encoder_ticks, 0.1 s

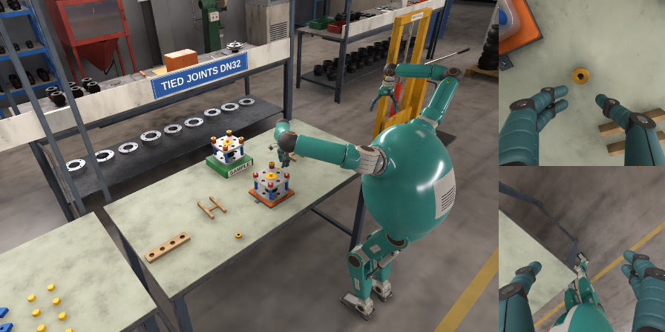R joints 29 123 -3 111 123 -86 155, 367 -412 221, 0 0 -100, -66 -75 1, 121, tips 0 -70 145, 12 68 146, -12 68 147. L joints 108 65 -94 89 -78 74 21, 546 238 51, 0 -1 -100, 92 -39 0, 40, tips 0 29 145, 12 -28 147, -12 -28 146. Torso joints 441. Base. Camera -565 1326 1111, 65 -50 -57, -63 -77 -5
2381,3452,2015,3309,3448,1064,3817,121,0,-70,145,12,68,146,-12,68,147,3274,2787,981,3064,1163,2895,2293,40,0,29,145,12,-28,147,-12,-28,146,441,0,0,2048

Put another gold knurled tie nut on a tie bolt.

2378,3453,2018,3308,3448,1065,3817,120,0,-69,145,12,68,147,-12,68,147,3260,2792,980,3049,1159,2886,2270,40,0,29,145,12,-28,147,-12,-28,146,441,0,0,2048
